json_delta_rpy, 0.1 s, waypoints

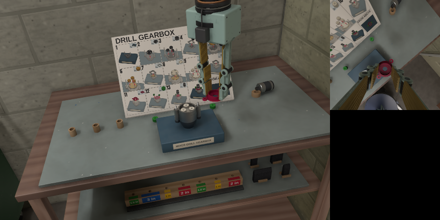R 566 -576 185, 1 -2 -100, -76 -65 1, 43. Camera -162 -364 637, 82 -6 -56, -15 -98 -11

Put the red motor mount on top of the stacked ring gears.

{"arm": {"position": {"x": 14.3, "y": 71.2, "z": -2.9}, "rotation": {"roll": 1.1, "pitch": 0.5, "yaw": -9.7}, "grip": 0.21}}
